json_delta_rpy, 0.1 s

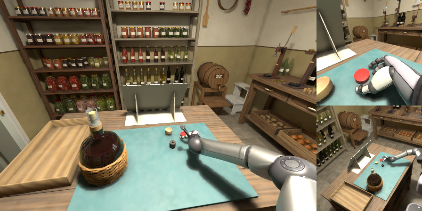R 681 -289 28, 73 31 -61, 39 -92 0, 41, tips 12 3 104, 13 76 105, 5 36 62, -8 34 55. Base. Camera 140 -20 536, 86 -17 -48, -19 -98 0

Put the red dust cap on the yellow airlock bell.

{"arm": {"position": {"x": 2.0, "y": 0.8, "z": -0.8}}}
